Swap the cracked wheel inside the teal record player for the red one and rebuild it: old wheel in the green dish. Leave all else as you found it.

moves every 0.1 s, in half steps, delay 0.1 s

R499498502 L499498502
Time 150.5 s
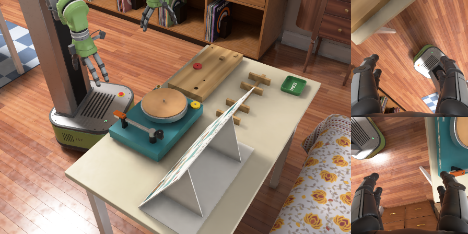C544 R423683504504600500569498428126t518426647i518574647m482574647r482426647e390649568 L482689604500600500408500461126t518574647i518426647m482426647r482574647e431641661

B502501497
B507504489
B513508477
R502498504 B521512464
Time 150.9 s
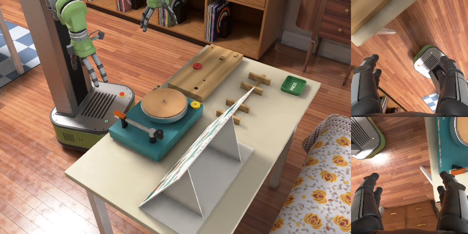C544 R421683503504600500568498426126t518426647i518574647m482574647r482426647e390649568 L482689602500600500407500463126t518574647i518426647m482426647r482574647e432641660

B528516453
B534519444
B538522436
L499500502 B542523428
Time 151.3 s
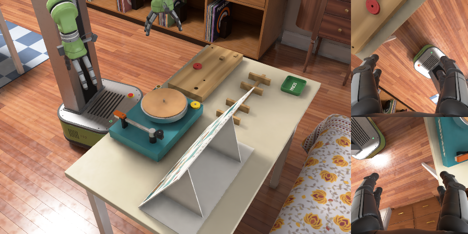C544 R414683500504600499557498418126t518426647i518574647m482574647r482426647e391649569 L488689590500600500403500476126t518574647i518426647m482426647r482574647e445641655

B546525423
B548525420
B549526418
B548526419
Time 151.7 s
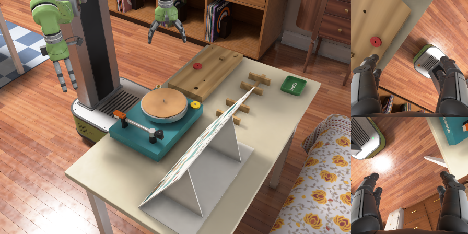C544 R400683498503600499537498407126t518426647i518574647m482574647r482426647e393649570 L492689569500600500400500498126t518574647i518426647m482426647r482574647e464641643

B547526421
B545524425
B542522431
B536520439
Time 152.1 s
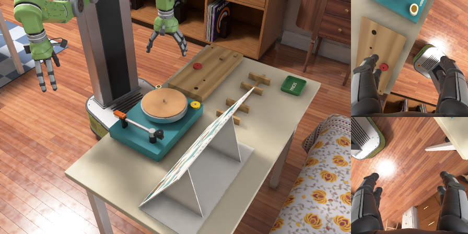C544 R386683500503600498515498401126t518426647i518574647m482574647r482426647e396649571 L492689548500600500402500521126t518574647i518426647m482426647r482574647e481641626

B531517447
B525514457
B518511469
B511507481
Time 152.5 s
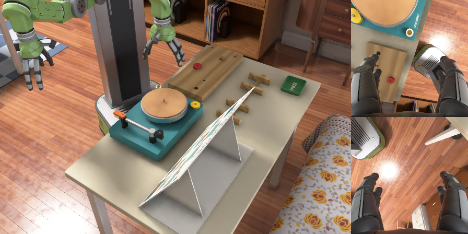C544 R377683502503600498501498400126t518426647i518574647m482574647r482426647e397649572 L489689534500600500406500535126t518574647i518426647m482426647r482574647e490641612

hold
hold
hold
hold
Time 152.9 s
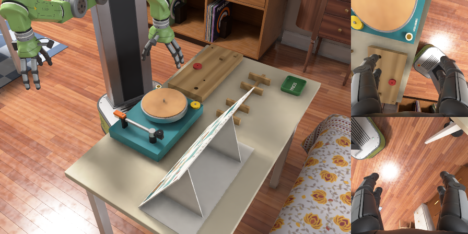C544 R376683502503600498499498400126t518426647i518574647m482574647r482426647e398649572 L488689533500600500407500537126t518574647i518426647m482426647r482574647e491641609

hold
hold
E510502
E534508
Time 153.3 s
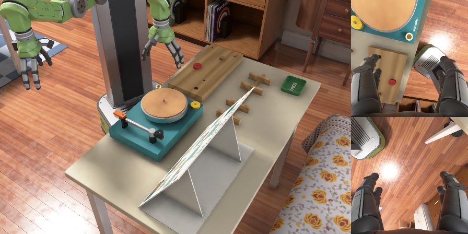C544 R376683502503600498499498400126t518426647i518574647m482574647r482426647e398649572 L488689533500600500407500537126t518574647i518426647m482426647r482574647e492641609

E568517
E601526
E624532
E632533
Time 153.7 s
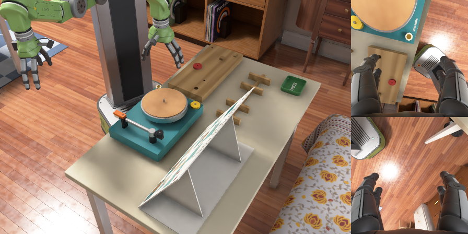C544 R376683502503600498499498400126t518426647i518574647m482574647r482426647e398649572 L488689533500600500407500537126t518574647i518426647m482426647r482574647e492641609

E623531
E597524
E561515
hold
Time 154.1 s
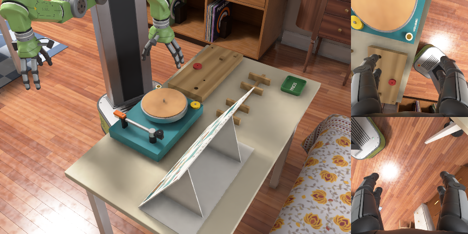C544 R376683502503600498499498400126t518426647i518574647m482574647r482426647e398649572 L488689533500600500407500537126t518574647i518426647m482426647r482574647e492641609

hold
R500498503
hold
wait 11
R504498501500498500500t500503500i500498500m500498500r500502500 L500498503498496499500t500497500i500503500m500503500r500497500
